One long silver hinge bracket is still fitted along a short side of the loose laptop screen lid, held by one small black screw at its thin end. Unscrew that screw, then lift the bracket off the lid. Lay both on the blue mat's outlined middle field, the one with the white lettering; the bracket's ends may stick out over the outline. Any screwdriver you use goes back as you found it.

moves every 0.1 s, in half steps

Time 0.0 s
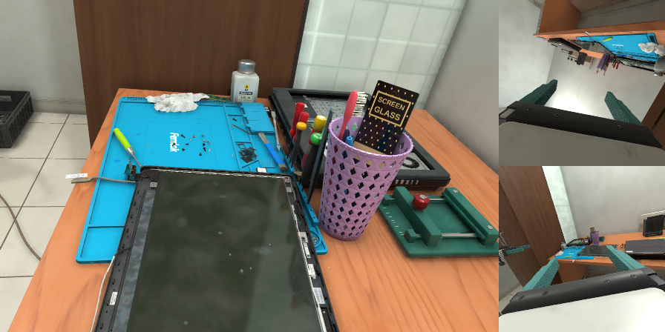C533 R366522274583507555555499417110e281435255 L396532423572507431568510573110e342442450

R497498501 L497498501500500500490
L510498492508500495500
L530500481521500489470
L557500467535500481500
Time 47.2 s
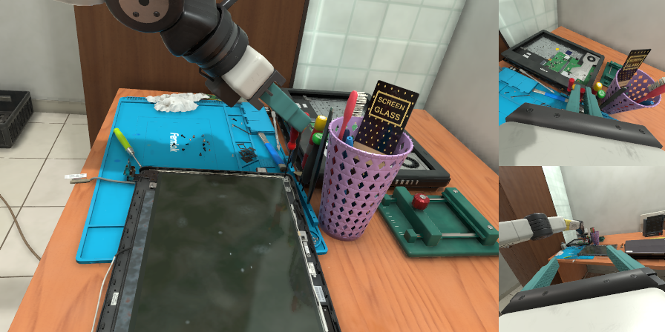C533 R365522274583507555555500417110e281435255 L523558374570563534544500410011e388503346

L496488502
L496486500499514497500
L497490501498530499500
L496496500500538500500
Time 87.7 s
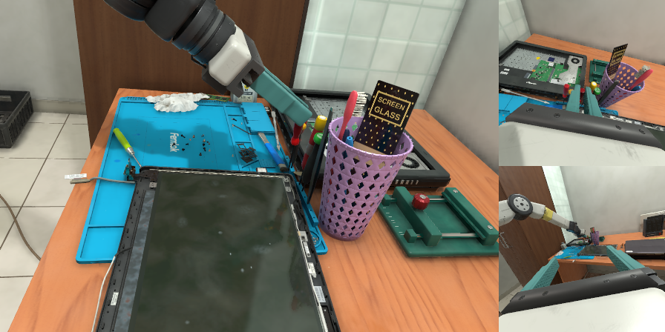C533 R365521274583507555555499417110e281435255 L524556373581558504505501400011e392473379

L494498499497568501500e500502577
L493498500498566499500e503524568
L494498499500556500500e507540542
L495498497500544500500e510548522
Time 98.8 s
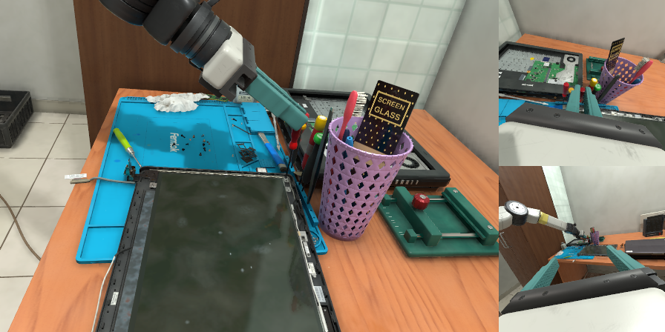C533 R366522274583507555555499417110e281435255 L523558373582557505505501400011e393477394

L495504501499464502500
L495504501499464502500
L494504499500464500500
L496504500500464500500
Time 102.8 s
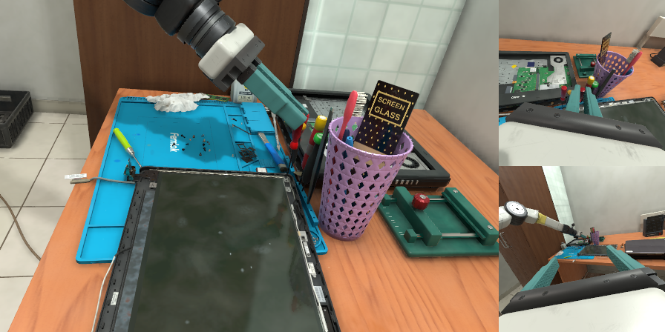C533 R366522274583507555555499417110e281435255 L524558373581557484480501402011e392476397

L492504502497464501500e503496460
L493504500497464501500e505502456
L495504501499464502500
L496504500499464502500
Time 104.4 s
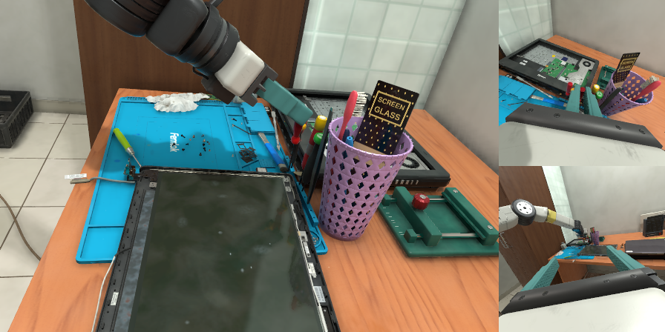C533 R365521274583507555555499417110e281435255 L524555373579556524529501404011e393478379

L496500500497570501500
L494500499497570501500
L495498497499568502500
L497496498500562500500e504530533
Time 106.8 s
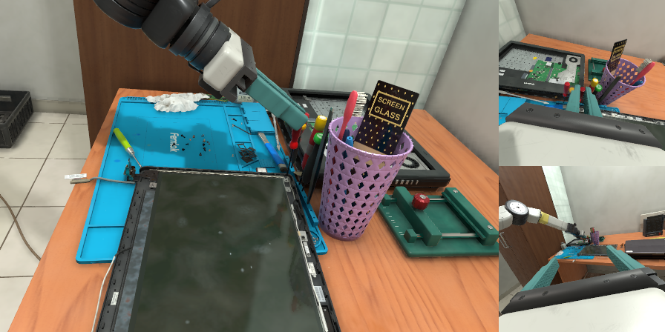C533 R366522274583507555555499417110e281435255 L523558373582556508509501400011e393477393

L493502500497464501500
L493502500497464501500
L496502500499464502500
L497502498499464502500
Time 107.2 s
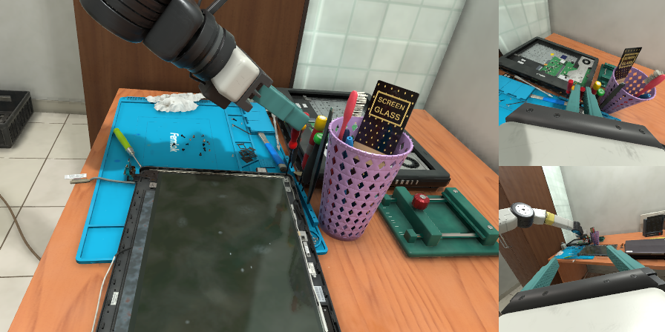C533 R365521274583507555555499417110e281435255 L523558374577557530536501407011e394482383

L496502500498464499500
L494502499498468499500
L494494499498480499500
L496486500498496499500
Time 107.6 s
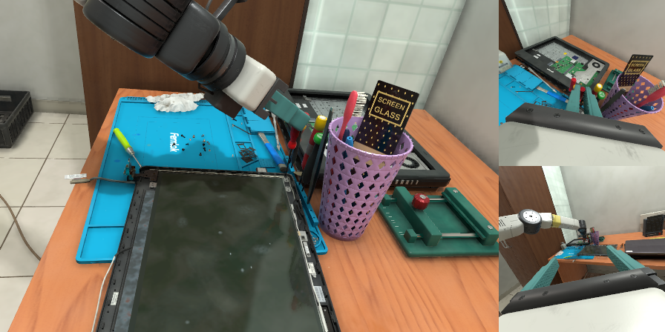C533 R366522274583507555555500417110e281435255 L523557373570557543553500415011e395493372

L500484500500516500500
L500488500500534500500
L499494502497552501500
L497496501497564501500
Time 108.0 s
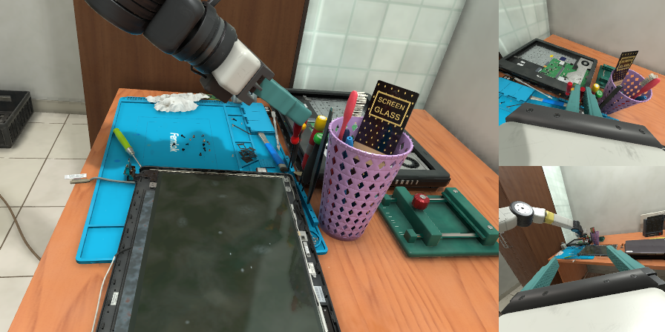C533 R365521274583507555555499417110e281435255 L523556374580557521526500403011e394481383

L497498498499570502500
L494500494500570500500
L495500497498562499500
L496498500498554499500
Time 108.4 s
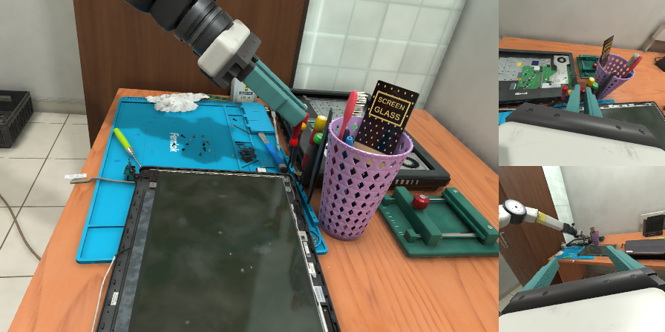C533 R365521274583507555555499417110e281435255 L523556373580557482478500402011e392475397

L498492496498546499500
L497494498500540500500
L497498498500532500500
L496498500500522500500
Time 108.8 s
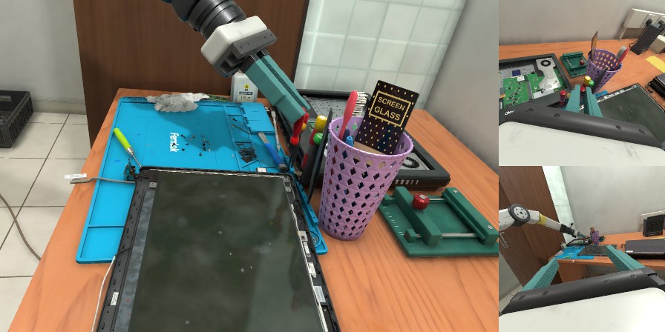C533 R366522275583507555555499417110e281435255 L523556373572557461452500412011e393480396

L496498500500514500500
hold
hold
hold
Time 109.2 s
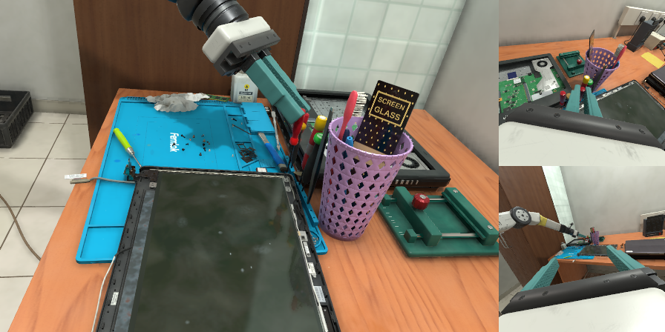C533 R366521274583507555555499417110e281435255 L523556373570557458449500414011e393483397

L496506500
L494514499499496497500
L496512500499484497500
L497502501500472500500
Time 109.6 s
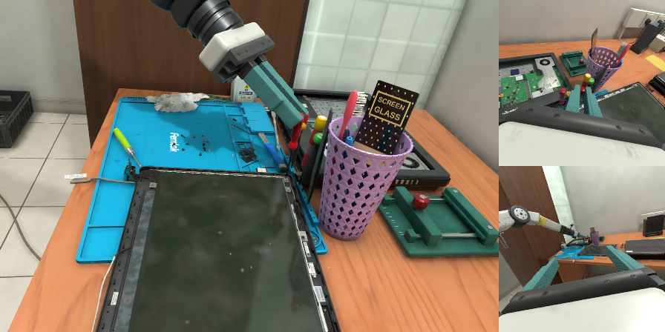C533 R365521274583507555555499417110e281435255 L523558373574556464456500410011e393481398

L496502502500466500500
L495506501500464500500
L492506502499464502500
L492506502498468503500
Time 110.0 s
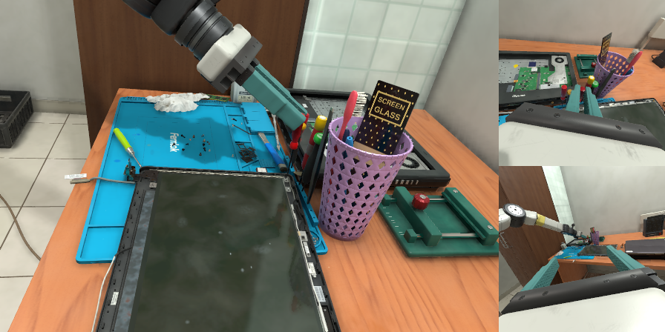C533 R365521274583507555555499417110e281435255 L523558373582556485482501402011e392479403

L490504501497468501500
L492504498499466502500
L494504499498464503500
L494504499499464502500
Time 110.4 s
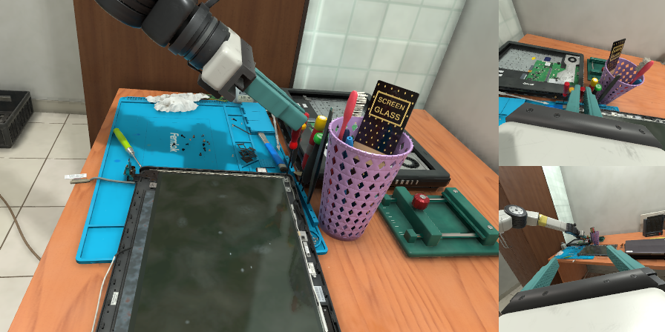C533 R366522274583507555555499417110e281435255 L523558373583556507507501400011e393481400

L491504499498464499500
L495504501497464501500
L497504501498464503500
L497504498499464502500
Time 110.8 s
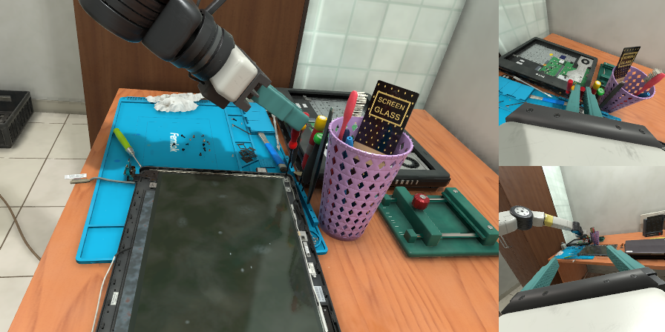C533 R365521274583507555555499417110e281435255 L523558374577556529534501406011e395485388

L494504499498462499500
L494502499498464499500
L496496500497476501500
L496488500497490501500
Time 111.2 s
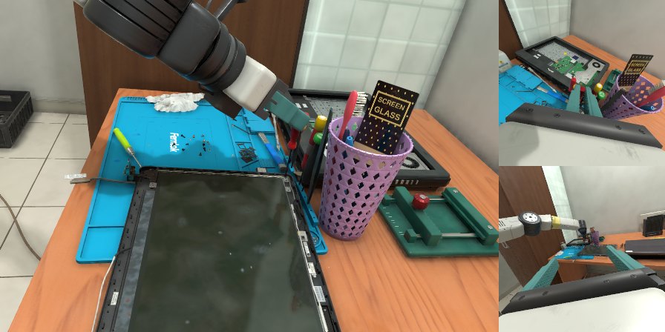C533 R366522274583507555555500417110e281435255 L523558373570557544553500415011e395495374

L497484501498510499500
L498488499501530498500
L501492503500548500500
L500496500499562502500
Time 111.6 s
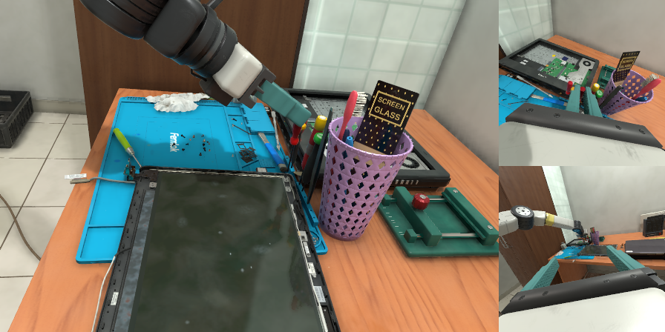C533 R365521274583507555555499417110e281435255 L523556373579556525530501405011e395485386

L496498500497568501500e484462603
L494500499497570501500e484482588
L495498497500556500500
L495498497498536499500
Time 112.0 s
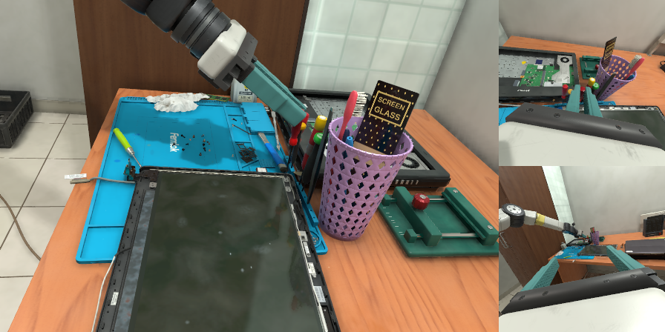C533 R365521274583507555555499417110e281435255 L523556373581557489486500401011e391478404

L492506493500522500500e504484467
L497496498501518498500e506474436
L501484503499516497500e504482439
L497488505498516499500e503496460
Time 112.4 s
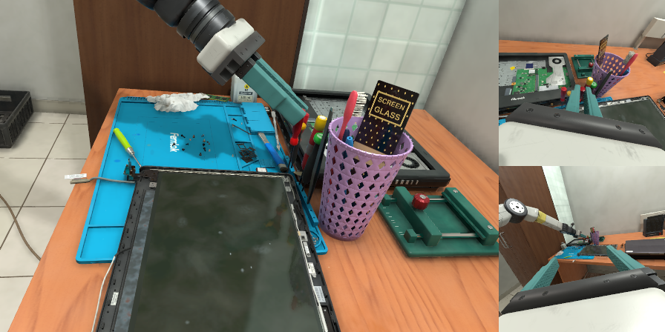C533 R366522274583507555555499417110e281435255 L523556373579556477472500404011e392474395

L496496500500518500500e505510480
L494498499501522498500
L494498499501528498500
L496500502500528500500
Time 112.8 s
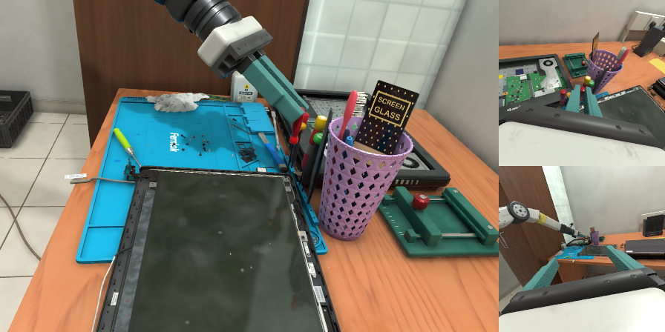C533 R365521274583507555555499417110e281435255 L523556373574556463455501411011e393477394

L497500498500520500500
L497498498500510500500
L497496501500504500500
hold
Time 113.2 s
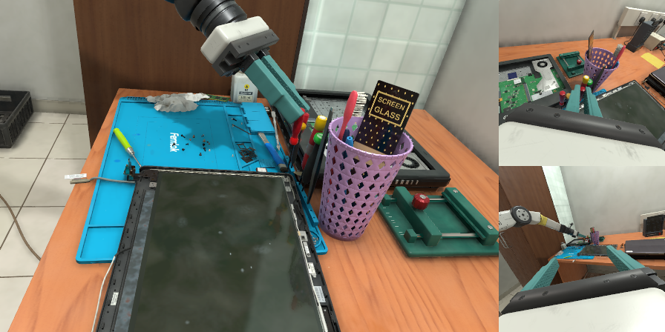C533 R366521274583507555555499417110e281435255 L523556373571557458449500414011e393482395

L496498500
hold
hold
hold
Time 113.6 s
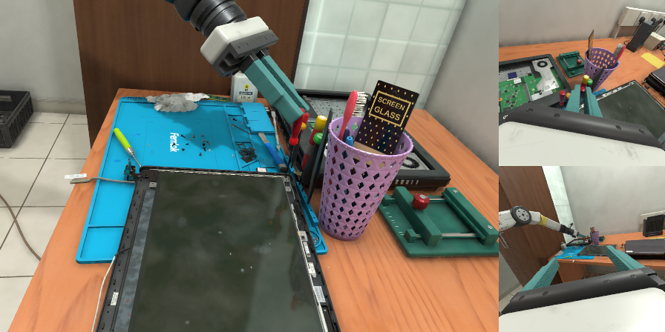C533 R366521274583507555555499417110e281435255 L523556373571557458449500414011e393482395

Le501508510
Le499510518
Le499510518
L496498500
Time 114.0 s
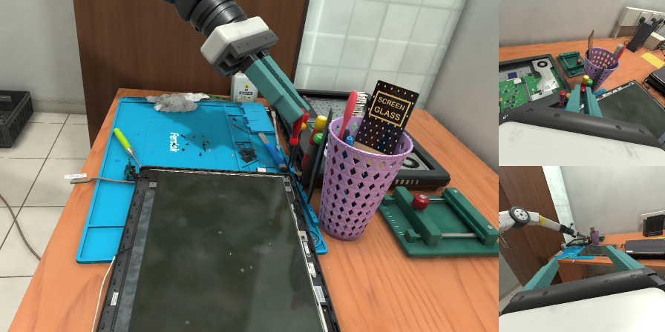C533 R366521274583507555555499417110e281435255 L523556373571557458449500414011e393482399

L496508500e500518512
L496514500498496499500
L498508503498482499500
L497502501500470500500
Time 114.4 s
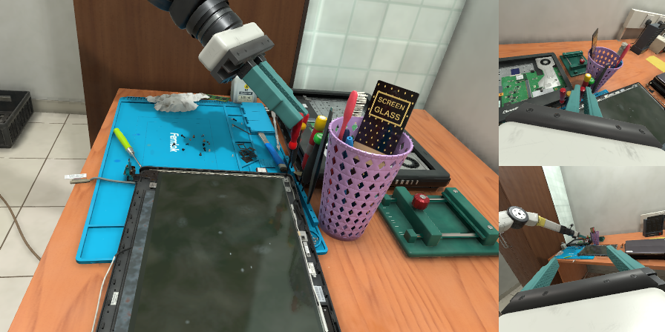C533 R365521274583507555555499417110e281435255 L523558373575556464457500410011e392482401

L496502500500466500500
L494502499500464500500
L495502501499464502500
L495504501499464502500
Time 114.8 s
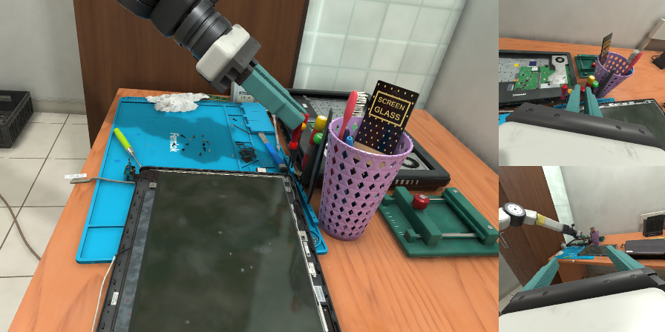C533 R366522274583507555555499417110e281435255 L523558373582556486483500401011e392478402

L494502499499464502500
L494502499499464502500
L494502499499464502500
L494502499500464500500
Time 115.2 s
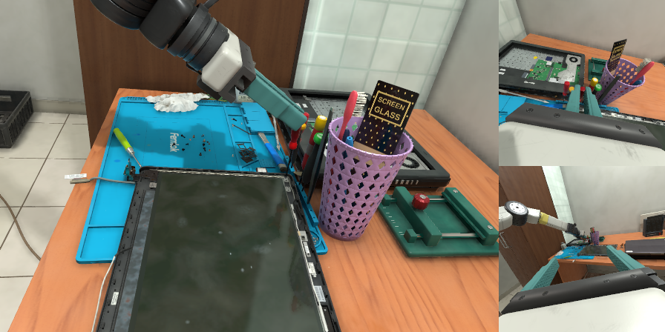C533 R366522274583507555555499417110e281435255 L523558373582556509510501401011e393478394

L495502501498464499500
L496502502497462501500
L497502501499464502500
L496502500500464500500
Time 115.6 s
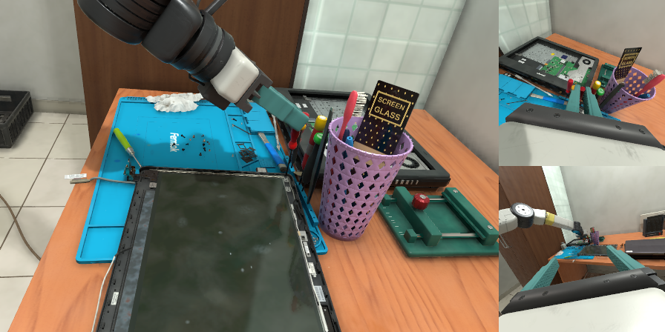C533 R365522274583507555555499417110e281435255 L523558373577556531537500407011e394483383

L496502500498464499500
L496500500498466499500
L495492497500480500500
L497484498500498500500
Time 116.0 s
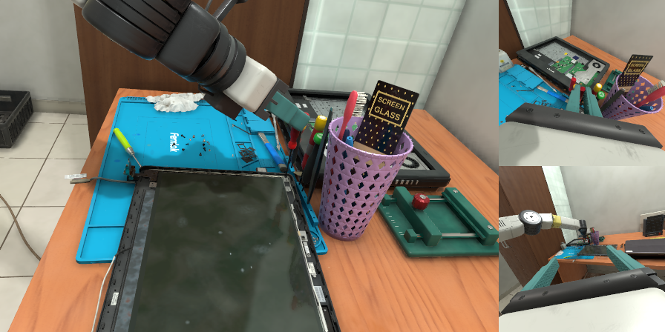C533 R366522274583507555555500417110e281435255 L523557373570556545554500416011e395494372

L499484502498518499500
L499490502500538500500
L497496501500554500500e492432591
L498498499499566502500
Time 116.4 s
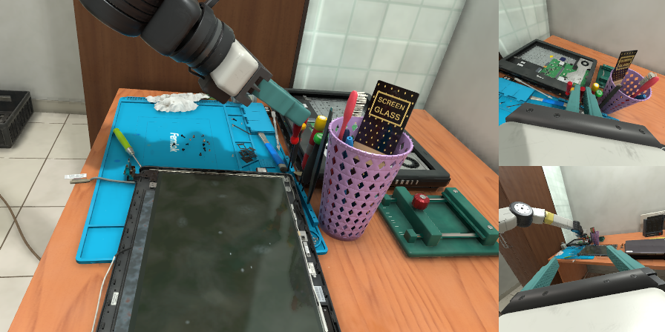C533 R365521274583507555555499417110e281435255 L523556373580556521525501403011e394481385

L497498498499570502500
L494498499497570501500
L494500499498568499500
L498496499498564499500
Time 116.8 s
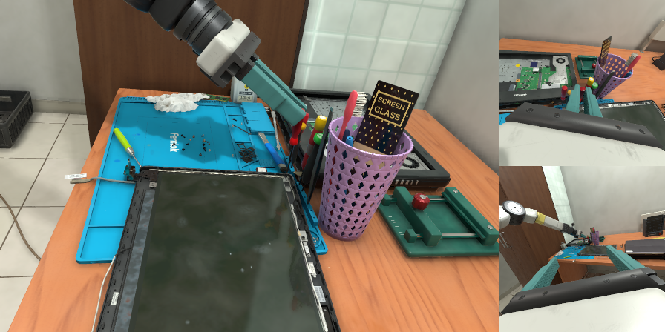C533 R365521274583507555555499417110e281435255 L523556373580556479475500403011e391475400

L497494498498552499500e509524482
L494492494500538500500e507536500
L495498501500526500500e507536504
L497498498500516500500
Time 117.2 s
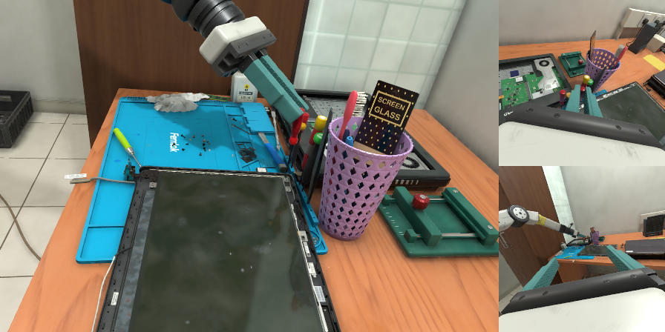C533 R366521275583507555555499417110e281435255 L523556373572557459450500413011e393481399

L497496498501508498500
hold
hold
hold
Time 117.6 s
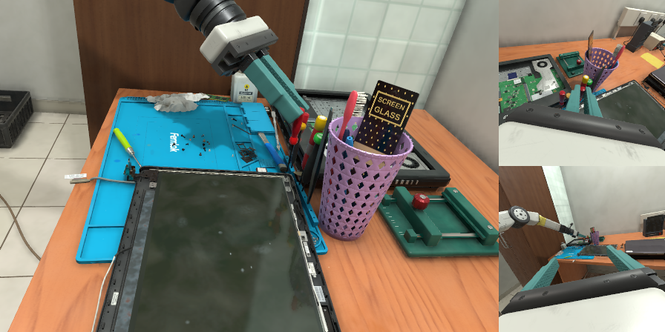C533 R366521274583507555555499417110e281435255 L522556373571556458449500414011e393482399

L496508500
L496518502498496499500
L499512502498484499500
L497504501500470500500
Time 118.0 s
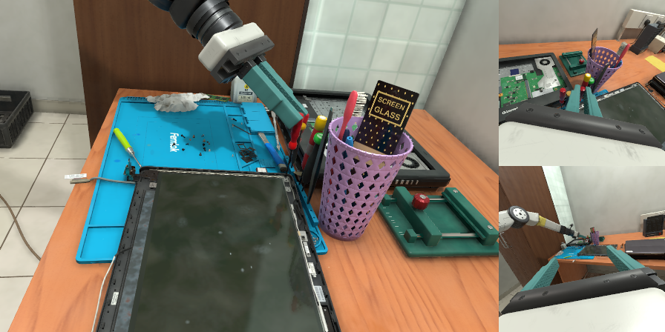C533 R365521274583507555555499417110e281435255 L523558373575556463456500410011e393482400

L497504501502464501500
L493506500500464500500
L493506500499464502500
L493506503498464503500
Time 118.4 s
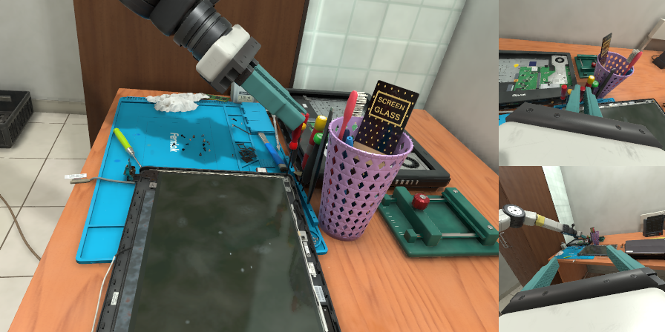C533 R366521274583507555555499417110e281435255 L523558373582556486483501402011e391479404

L493504500499464502500
L492504502497464501500e507518481
L493504500497464501500e509518466
L494504499499464502500e511520451
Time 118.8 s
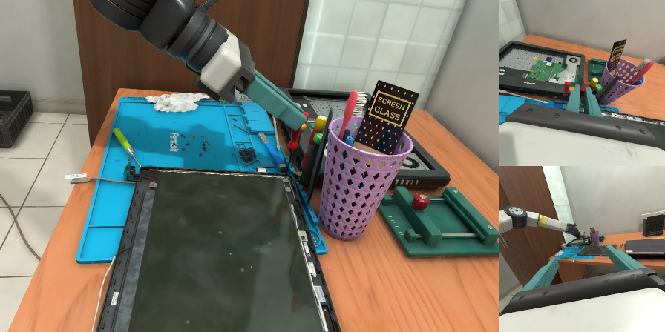C533 R366521274583507555555499417110e281435255 L523558373583555509510501401011e393482400

L494504499499464502500
L493504500497462501500
L495504501497462501500
L496504500499464502500
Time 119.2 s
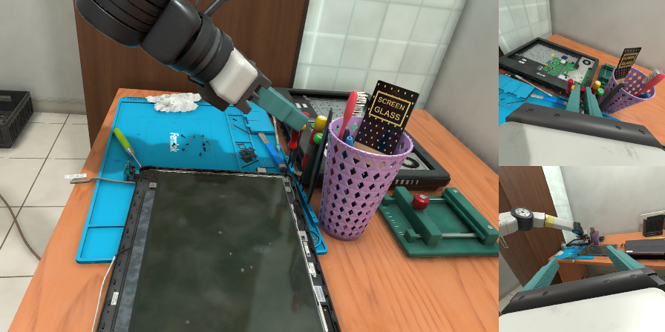C533 R365521274583507555555499417110e281435255 L523558373577555531537500407011e395486388

L497504498499464502500
L495502501497466501500
L495496501497478501500
L496488500498494499500
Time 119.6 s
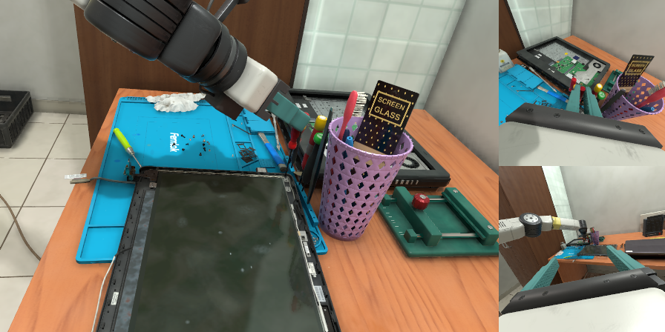C533 R366522274583507555555500417110e281435255 L523558373569556545555500416011e395497373

L497484501498516499500
L499486502500536500500
L496494502500554500500
L496498500500566500500
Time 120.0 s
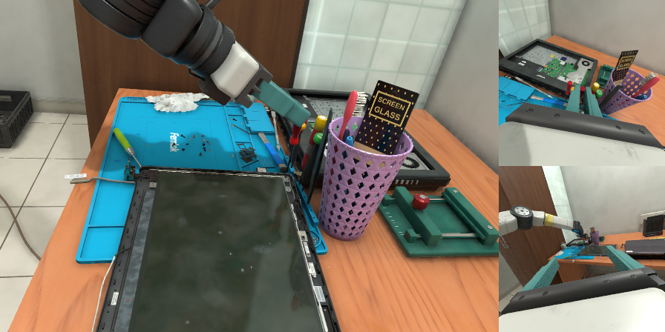C533 R365521274583507555555499417110e280435255 L523556373580556523527501404011e395485388

L496500500499570502500e482468603
L495500497499568502500
L497498498497552501500
L496498500497534501500
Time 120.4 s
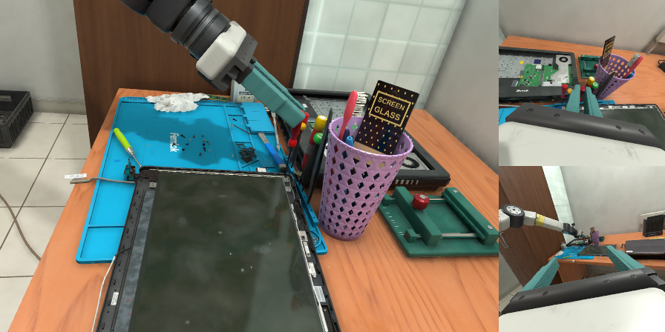C533 R365521274583507555555499417110e281435255 L523557373581557487484500401011e391479405

L496496500499524497500e502482471
L497494501500522496500e505478442
L498492499501520498500e508486441
L496492500500522500500
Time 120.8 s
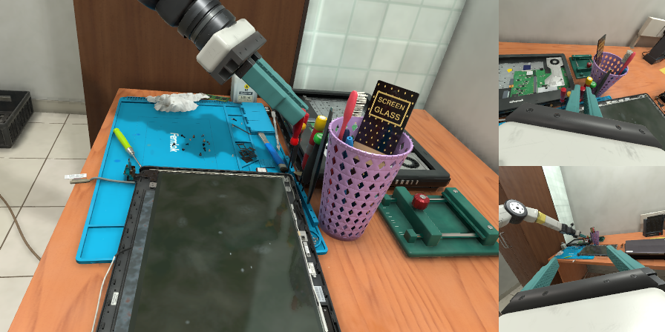C533 R366522274583507555555499417110e281435255 L523556373579556474468500405011e392475397

L495498501500528500500
L495500501500530500500
L496498500500524500500
L496498500500516500500
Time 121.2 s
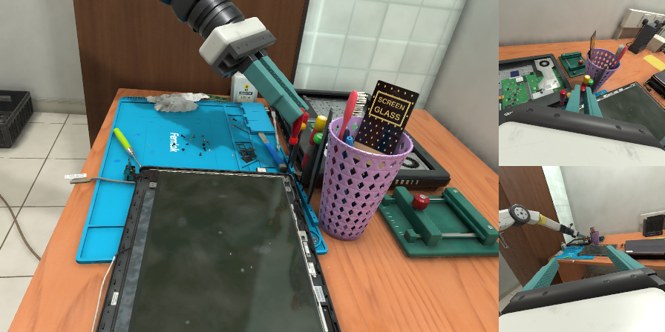C533 R366521274583507555555499417110e281435255 L523556373572556459450500413011e393480396

hold
L496496500
L497496498
hold
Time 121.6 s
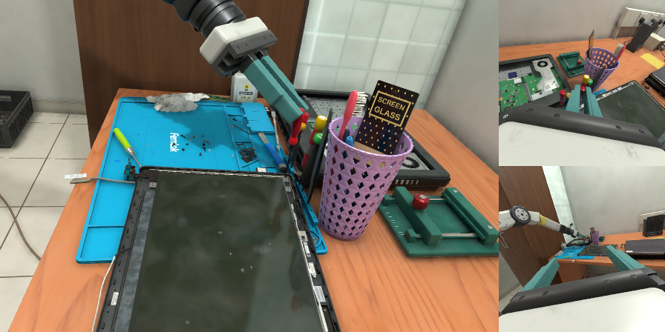C533 R366521274583507555555499417110e281435255 L522556373571556458449500414011e393482397

hold
L498500499
L498506499
L497510498
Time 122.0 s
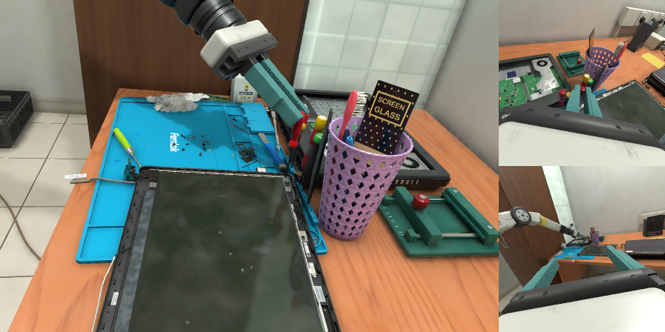C533 R366522274583507555555499417110e281435255 L523558373571556458449500414011e393483396

L496510500499496497500
L496504502499482497500
L497504501500470500500
L496504500500470500500
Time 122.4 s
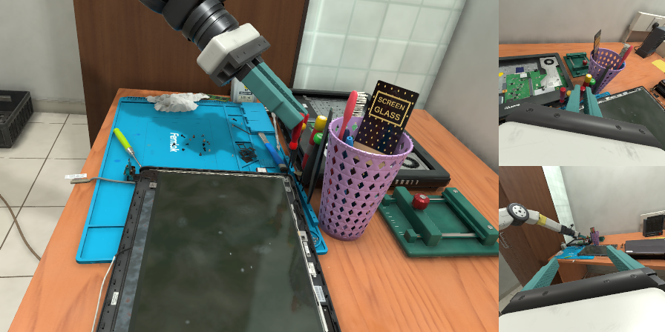C533 R365521274583507555555499417110e281435255 L523558373578555469463501407011e393479397

L499502502498474499500e497496517
L493508503498478503500e497512531
L486516496500482507500e497520536
L488512500500484504500e497522531
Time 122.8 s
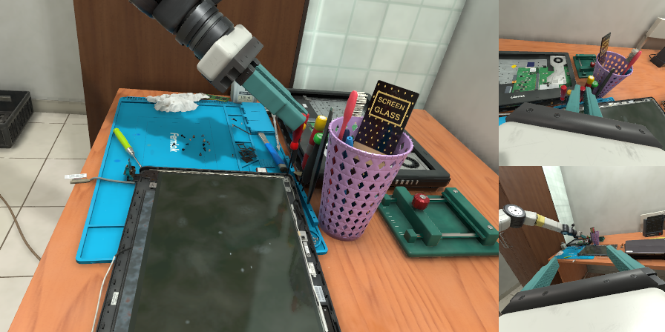C533 R365521274583507555555499417110e281435255 L523558373581556482478501402011e392479403

L488506500498486499500e500518519
L490506501498486499500e500512507
L491506499499482502500e504510493
L491506499499474502500e507512481
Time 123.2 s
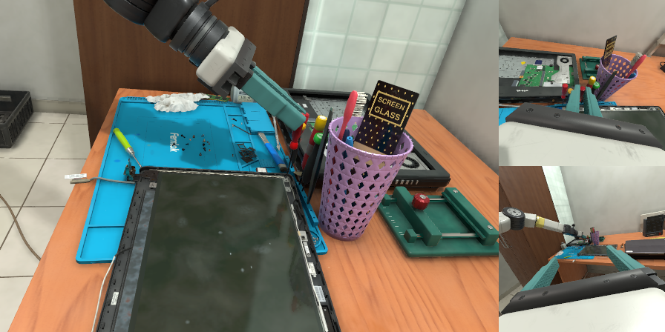C533 R366522274583507555555499417110e281435255 L523558373584554493492501400011e391482407

L493506500498468503500e509512466
L494506499498464503500e512514453
L494506499499464502500
L494506499499464502500
